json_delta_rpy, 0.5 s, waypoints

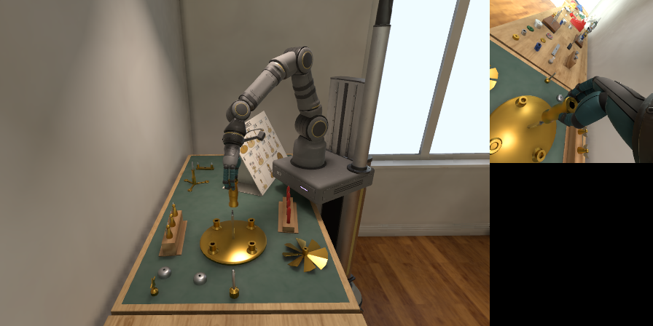R 493 147 1022, 1 0 -100, 73 69 1, 21, tips 13 22 104, 20 57 105, 5 55 105. Base. Camera 831 808 1414, -46 -79 -40, -86 50 -1

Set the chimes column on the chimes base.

{"arm": {"position": {"x": 0.2, "y": -9.9, "z": -12.3}, "rotation": {"roll": -0.2, "pitch": 0.4, "yaw": 0.9}, "grip": 0.08, "thumb": {"thumb_x": 1.0, "thumb_y": 14.9, "thumb_z": -4.1}, "index": {"index_x": -1.0, "index_y": -6.6, "index_z": -1.5}, "middle": {"middle_x": -0.1, "middle_y": -8.1, "middle_z": -2.9}}, "base": {"forward": 0.2, "left": 0.0, "turn_left": 0.0}}
